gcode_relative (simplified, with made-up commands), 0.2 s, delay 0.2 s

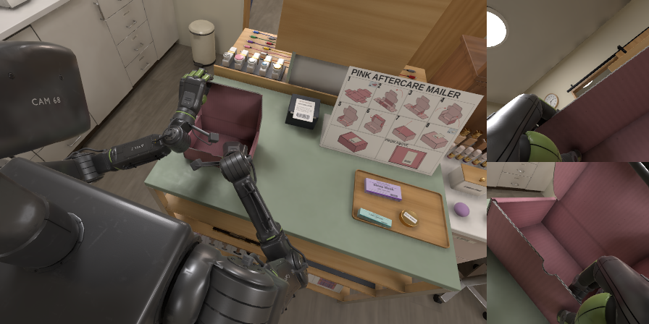R 433 -54 899, 12 4 -99, 92 38 12, 0, tips 13 40 123, 20 54 125, 7 50 125, -12 45 121, -28 49 109. L 579 78 1089, 95 6 -30, -30 -2 -95, 7, tips 15 -36 124, 21 -58 125, 4 -58 125, -13 -54 122, -28 -56 109. Base. Camera 23 -218 1580, 53 15 -83, 35 -94 5

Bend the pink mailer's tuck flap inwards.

T2 G91 G1 X0.2 Y-0.3 Z-0.7 A0.0 B-1.2 C-0.1 S5.2
T2 M100 (thumb) -0.1 -0.6 -1.0
